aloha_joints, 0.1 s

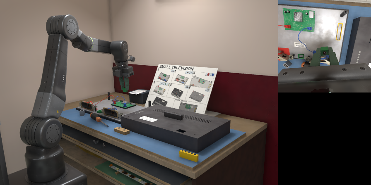R joints -19 31 69 0 73 10, 608 118 174, 13 4 -99, 16 -99 -1, 21. Torso joints 313. Base. Camera -351 -972 482, 68 70 -23, 71 -71 -4
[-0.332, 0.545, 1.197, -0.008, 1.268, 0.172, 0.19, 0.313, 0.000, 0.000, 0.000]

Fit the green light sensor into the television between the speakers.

[-0.433, 0.517, 1.281, -0.005, 1.221, 0.336, 0.00, 0.313, 0.000, 0.000, -0.001]
